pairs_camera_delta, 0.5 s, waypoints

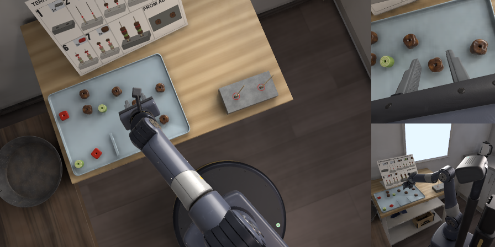R -161 -74 989, -26 -46 85, 89 -44 4, 44. Base. Camera 1869, -1 -12 -99

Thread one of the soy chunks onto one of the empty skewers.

position x=-7 y=-1 z=+2 rotation rx=+0.1 ry=-0.3 rz=-0.1 | base forward=+0 left=+0 turn_left=+0.0
